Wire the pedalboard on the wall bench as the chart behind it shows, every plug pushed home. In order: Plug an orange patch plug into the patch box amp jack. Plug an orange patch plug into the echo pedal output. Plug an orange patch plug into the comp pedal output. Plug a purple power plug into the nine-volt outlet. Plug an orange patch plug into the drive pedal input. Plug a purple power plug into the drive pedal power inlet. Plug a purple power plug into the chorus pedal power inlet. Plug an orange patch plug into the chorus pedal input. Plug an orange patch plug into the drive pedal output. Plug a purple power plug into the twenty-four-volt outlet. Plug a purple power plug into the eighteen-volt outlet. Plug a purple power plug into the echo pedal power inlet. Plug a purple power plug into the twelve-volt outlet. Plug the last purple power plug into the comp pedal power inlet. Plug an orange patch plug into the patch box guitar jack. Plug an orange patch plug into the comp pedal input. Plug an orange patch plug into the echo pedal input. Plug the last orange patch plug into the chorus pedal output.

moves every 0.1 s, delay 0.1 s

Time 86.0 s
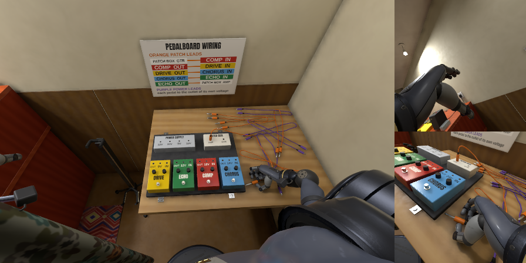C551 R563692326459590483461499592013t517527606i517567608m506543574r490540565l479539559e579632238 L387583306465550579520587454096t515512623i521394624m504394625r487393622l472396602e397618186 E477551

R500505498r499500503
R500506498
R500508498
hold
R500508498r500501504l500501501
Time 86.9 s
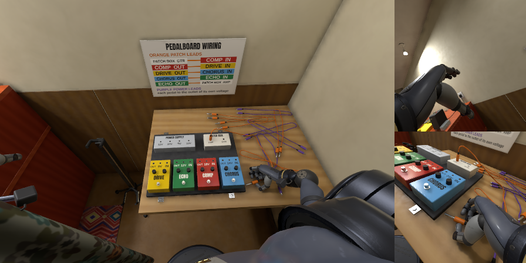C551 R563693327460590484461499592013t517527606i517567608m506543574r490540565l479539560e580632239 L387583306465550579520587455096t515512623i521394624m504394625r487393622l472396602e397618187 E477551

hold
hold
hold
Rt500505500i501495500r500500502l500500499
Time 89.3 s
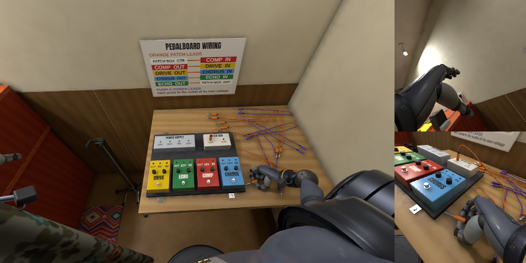C551 R563693326459589483461500592002t518534605i518557607m507544564r490542557l478541552e579632239 L387583306465550579520587454096t515512623i521394624m504394625r487393622l472396602e397618186 E477551

R503481499t502519489i504481488r500501499l500501499
R505472501t502516491i504483490m500501498
R506469501t501512494i502487493m500501498r500501498
R504479501t501508496i502490495l500501499
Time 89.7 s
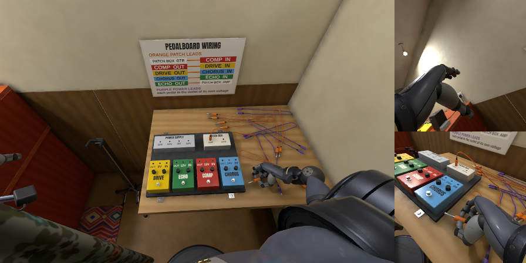C551 R564684325457589482462501592002t518535606i518557608m507545563r490543556l478542551e582630237 L387583306465550579520587454096t515512623i521394624m504394625r487393622l472396602e397618186 E477551

R501492501
hold
Rm500500501l500499500
hold
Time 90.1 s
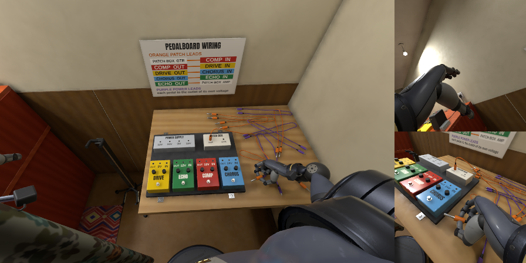C551 R565680326457588481462501592002t517534606i519557608m507546562r490543555l478543550e584629236 L387583306465550579520587454096t515512623i521394624m504394625r487393622l472396602e397618186 E477551

hold
R504491502501498498500
R509478505502496495500
R514465508504495492500e515493505
R516457510506493490500
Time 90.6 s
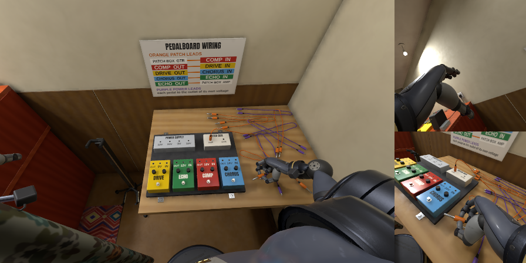C551 R567675327461590482459501591002t517534606i519557608m507546563r490543555l478542550e586628237 L387583306465550579520587454096t515512623i521394624m504394625r487393622l472396602e397618186 E477551

R516453511506492490500t502511494i502488493
R514452512506492489500t502509495i502490494
R512452514506493489500t502509496
R509452515507492490500
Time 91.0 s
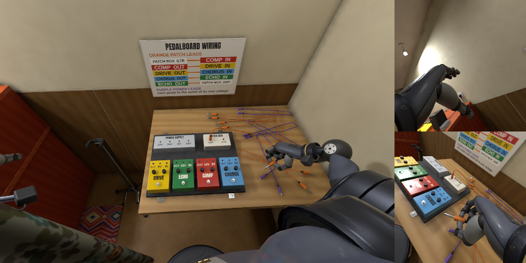C551 R574656332477597487449500586002t518534606i519557608m507546563r490543555l478542550e596623241 L387583306465550579520587454096t515512623i521394624m504394625r487393622l472396602e397618186 E477551

R506451517507492490500
R504451517507492490500
R502452518508492490500e517486529
R499453519509492490500
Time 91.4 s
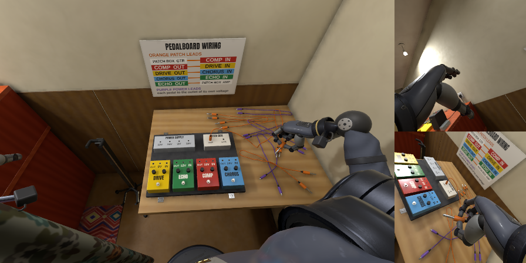C551 R577634339494600496439500580002t518534606i522557608m507546563r490543555l478542550e606617251 L387583306465550579520587454096t515512623i521394624m504394625r487393622l472396602e397618186 E477551

R490458520509492490500
R478466520510491490500
R467477521511491490500t503510495i499489494
R458488520511492490500t503512493i499487492
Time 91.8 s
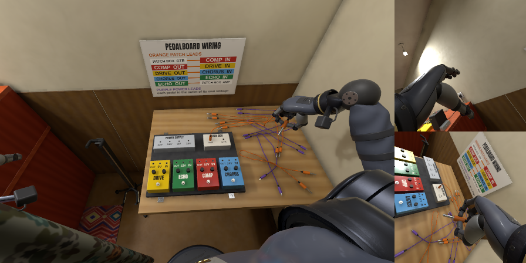C551 R573616348509599510430499571002t518534606i522557608m507546563r490543555l478542550e612609265 L387583306465550579520587454096t515512623i521394624m504394625r487393622l472396602e397618186 E477551

R452497517511492491500t503514492i500485491
R449503514511492492500t503516490i501484489
R449507511511492493500t503518489i502482488
R449511508511492494500t503520488i504481487e485505526
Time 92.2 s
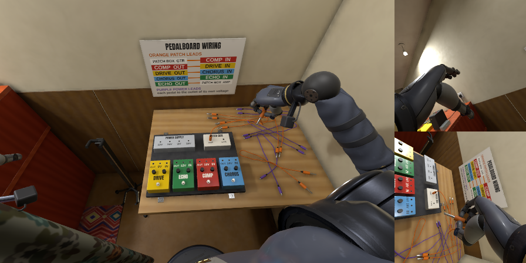C551 R554614356521594528421499562002t518534606i519556608m507546563r490543555l478542550e613603279 L387583306465550579520587454096t515512623i521394624m504394625r487393622l472396602e397618186 E477551

R449515503512492494500e477515521
R448518500512492495500e472523515
R449520497512491495500e469527509
R450521495512491495500
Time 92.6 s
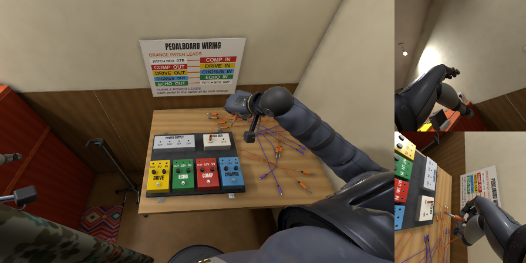C551 R532619359526585546414498552002t519534606i519556608m507546563r490543555l478542550e604608289 L387583306465550579520587454096t515512623i521394624m504394625r487393622l472396602e397618186 E477551

R451522494512492495500
R451522493511492495500
R452523491512492495500
R454524489512492495500
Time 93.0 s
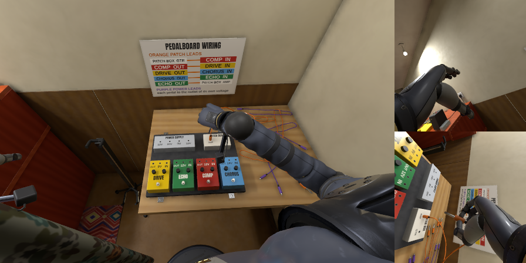C551 R511628357526574563409497540002t519534606i519556608m507546563r490543555l478542550e589619290 L387583306465550579520587454096t515512623i521394624m504394625r487393622l472396602e397618186 E477551

R456526486512492496500
R458527485513492497500
R461531484513492497500
R465534484513492497500
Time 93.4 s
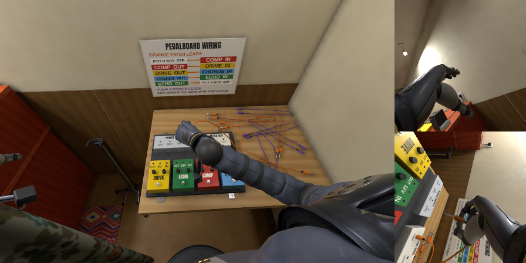C551 R489640351521557580404497527002t519534606i519556608m507546563r490543555l478542550e575630282 L387583306465550579520587454096t515512623i521394624m504394625r487393622l472396602e397618186 E477551

R470539486513492497500
R476542489513492497500
R486538493510493498500
R495531496507495499500
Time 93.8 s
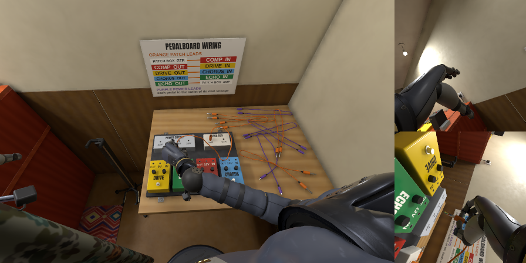C551 R476657346513540591401498515002t519534606i519556608m507546563r490543555l478542550e569635273 L387583306465550579520587454096t515512623i521394624m504394625r487393622l472396602e397618186 E477551

R500519500t502518489i504482487
R501507500501499500500t501514493i503485491m500500499
R501500501t501510495i502489493l501501500
Rt501508496i502491495
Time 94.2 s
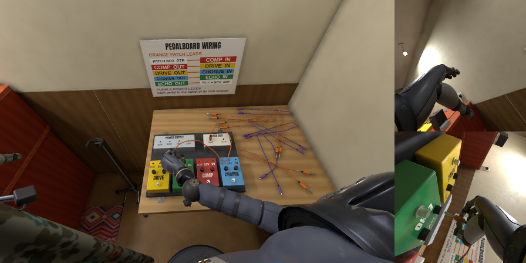C551 R475663345510535593401497512002t519534606i518556608m507546562r490543555l478542550e569635271 L387583306465550579520587454096t515512623i521394624m504394625r487393622l472396602e397618186 E477551

hold
hold
R496499507
R491498515
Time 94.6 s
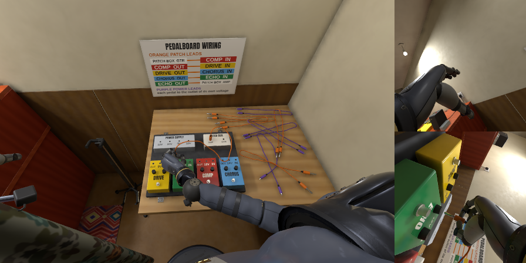C551 R475663346510535593401497512002t519534606i519557608m507546562r490543555l478543550e568635272 L387583306465550579520587454096t515512623i521394624m504394625r487393622l472396602e397618186 E477551

R486498523
R483498527e481497522
R482497528t500510495i501489493m500499501l500499501
R483497527t501512494i502487492
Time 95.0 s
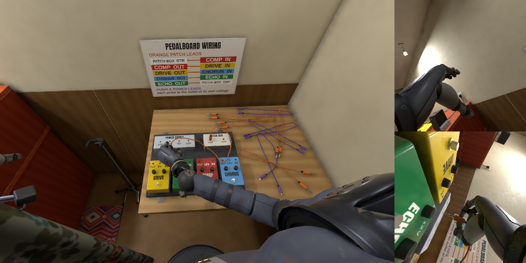C551 R470662354510535593401497512002t519534606i519557608m507546562r490543555l478543550e562635278 L387583306465550579520587454096t515512623i521394624m504394625r487393622l472396602e397618186 E477551

R486497522t501514493i503486491
R490497515t502516491i504484489
R495499508t501515492i503485490
Rt501510495i502488493m500501499l500501499
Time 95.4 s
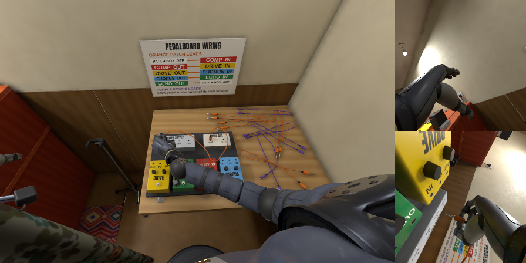C551 R463661365510535593401497512001t519534606i519556608m507545563r490543555l478542551e554633285 L387583306465550579520587454096t515512623i521394624m504394625r487393622l472396602e397618186 E477551

Rt500508496i502490494
hold
Rl501500500
hold
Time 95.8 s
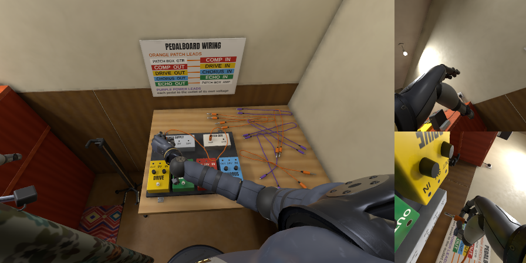C551 R463661365510535593401497512002t518534606i518557608m507546562r490543555l478542550e554633285 L387583306465550579520587454096t515512623i521394624m504394625r487393622l472396602e397618186 E477551

R500500502
R497501515
R494501530
R492502537t501510496m500499501
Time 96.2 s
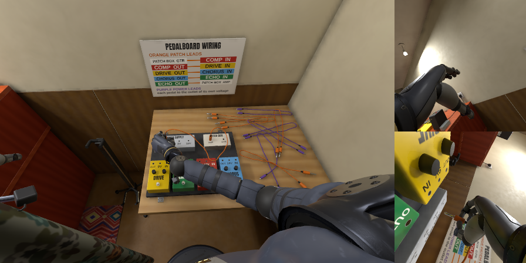C551 R463662368510535593401497512002t518534606i518557608m507546562r490543555l478542550e553633287 L387583306465550579520587454096t515512623i521394624m504394625r487393622l472396602e397618186 E477551

R492502534t501512494i503487492
R495501520t501514493i503485491
R499500506t502516491i504484489
Rt501515492i503485490
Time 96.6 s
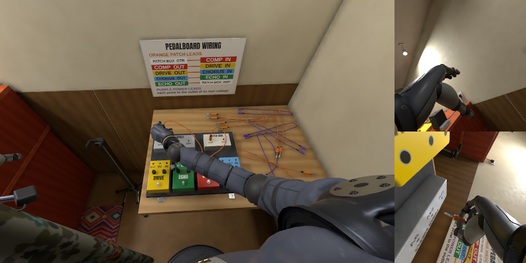C551 R460663381511535593401498512002t518534606i519556608m507545563r490543555l478542550e546629293 L387583306465550579520587454096t515512623i521394624m504394625r487393622l472396602e397618186 E477551

Rt501510495i502489493m500501499
Rt501508496i502490494
R500500501
hold
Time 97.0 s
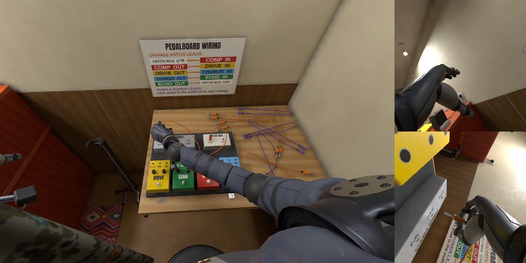C551 R459662381510535593401497512002t518534606i518556608m507545562r490543555l478542550e545629294 L387583306465550579520587454096t515512623i521394624m504394625r487393622l472396602e397618186 E477551

hold
R506499489
R511499479
R516500470e525507485
